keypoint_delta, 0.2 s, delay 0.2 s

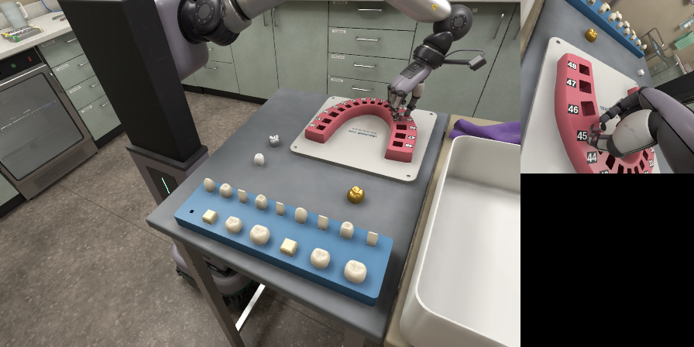R 281 421 622, 0 100 0, -93 0 -36, 11, tips 13 23 105, 13 56 106, 6 38 55, -8 34 50. Base. Camera 477, -9 67 74, 99 13 0

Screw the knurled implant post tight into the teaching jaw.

R500499500479500523520500477t500499500i500499500m500499505r500499505 B500500500
